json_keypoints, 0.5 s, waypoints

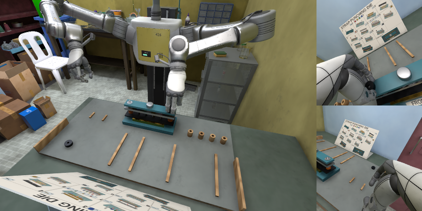R 552 -192 152, 0 34 -94, 98 17 6, 16, tips 16 28 122, 17 74 124, 7 47 80, -11 44 71. L 608 225 125, 0 -1 -100, -98 -19 0, 20, tips 16 -34 134, 26 -68 135, 7 -73 134, -11 -43 65. Base. Camera 1085 298 517, -75 -20 -63, -27 96 2
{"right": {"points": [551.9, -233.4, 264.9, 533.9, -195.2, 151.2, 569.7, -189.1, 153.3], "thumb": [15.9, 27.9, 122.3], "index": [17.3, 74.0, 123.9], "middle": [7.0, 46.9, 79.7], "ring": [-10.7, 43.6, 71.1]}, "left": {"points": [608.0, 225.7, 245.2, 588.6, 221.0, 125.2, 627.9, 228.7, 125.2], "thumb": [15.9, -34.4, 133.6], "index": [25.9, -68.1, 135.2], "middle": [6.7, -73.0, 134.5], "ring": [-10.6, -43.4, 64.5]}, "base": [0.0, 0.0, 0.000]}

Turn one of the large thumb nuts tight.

{"right": {"points": [552.3, -233.2, 265.2, 534.3, -195.0, 151.4, 570.2, -188.9, 153.6], "index": [17.3, 74.0, 123.8], "middle": [7.0, 47.0, 79.9], "ring": [-10.7, 43.6, 71.2]}, "left": {"points": [607.4, 227.3, 245.4, 597.1, 228.1, 125.3, 619.2, 224.0, 125.5], "thumb": [20.2, -72.6, 115.2], "index": [22.5, -48.2, 127.7], "middle": [5.6, -55.1, 127.1], "ring": [-10.6, -45.9, 60.7]}, "base": [0.2, -0.3, 0.000]}
